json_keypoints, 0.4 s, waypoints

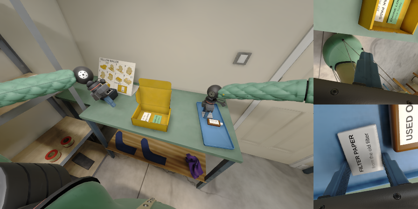R 781 -163 857, 0 0 -100, -100 -8 0, 55. L 507 412 1035, 3 -54 -84, 6 -84 54, 0. Base. Head 17 41. Camera 141 28 1451, 71 22 -67, 29 -96 0
{"right": {"points": [781.7, -162.8, 976.8, 818.4, -159.6, 856.7, 743.9, -165.5, 857.0]}, "left": {"points": [503.0, 476.5, 1136.0, 507.7, 403.8, 1040.1, 506.6, 420.6, 1029.4]}, "base": [0.0, 0.0, 0.000], "head": [0.299, 0.721]}

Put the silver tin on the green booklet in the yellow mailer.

{"right": {"points": [781.7, -162.2, 980.7, 815.7, -159.2, 860.6, 746.4, -165.0, 860.9]}, "left": {"points": [503.0, 477.0, 1136.0, 507.7, 404.1, 1040.3, 506.6, 421.2, 1029.4]}, "base": [0.0, -0.1, 0.000]}
